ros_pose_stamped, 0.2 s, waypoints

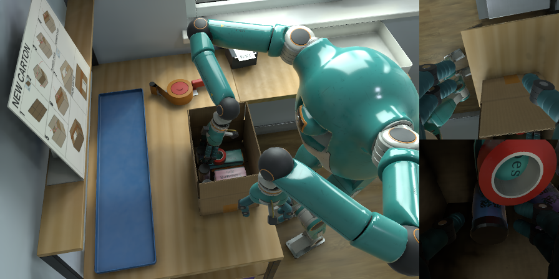R 462 -157 78, 35 -11 -93, 28 96 0, 54, tips 0 -36 146, 12 35 147, -12 35 147. L 449 208 274, 1 1 -100, 88 -47 0, 72, tips 0 46 146, 12 -44 146, -12 -44 147. Base. Camera 726 508 1144, -23 -54 -81, -91 42 -2
right_pose: {position: {x: 0.4622, y: -0.1572, z: 0.0784}, orientation: {x: 0.140, y: 0.973, z: -0.028, w: 0.182}}
right_gripper: {position: 0.0538}
right_thumb: {thumb_x: 0.0000, thumb_y: -0.0360, thumb_z: 0.1459}
right_index: {index_x: 0.0115, index_y: 0.0349, index_z: 0.1468}
right_middle: {middle_x: -0.0115, middle_y: 0.0349, middle_z: 0.1469}
left_pose: {position: {x: 0.4493, y: 0.2083, z: 0.2738}, orientation: {x: -0.858, y: -0.514, z: -0.007, w: 0.004}}
left_gripper: {position: 0.0725}
left_thumb: {thumb_x: 0.0000, thumb_y: 0.0456, thumb_z: 0.1458}
left_index: {index_x: 0.0115, index_y: -0.0439, index_z: 0.1464}
left_middle: {middle_x: -0.0115, middle_y: -0.0441, middle_z: 0.1468}
base: {forward: 0.0000, left: 0.0000, turn_left: 0.000}

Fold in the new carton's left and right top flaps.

right_pose: {position: {x: 0.4622, y: -0.1572, z: 0.0894}, orientation: {x: 0.140, y: 0.973, z: -0.028, w: 0.182}}
right_gripper: {position: 0.0544}
right_thumb: {thumb_x: 0.0000, thumb_y: -0.0363, thumb_z: 0.1460}
right_index: {index_x: 0.0115, index_y: 0.0352, index_z: 0.1468}
right_middle: {middle_x: -0.0115, middle_y: 0.0350, middle_z: 0.1469}
left_gripper: {position: 0.0726}
left_thumb: {thumb_x: 0.0000, thumb_y: 0.0461, thumb_z: 0.1450}
left_index: {index_x: 0.0115, index_y: -0.0439, index_z: 0.1465}
left_middle: {middle_x: -0.0115, middle_y: -0.0440, middle_z: 0.1468}
base: {forward: 0.0000, left: 0.0002, turn_left: 0.000}
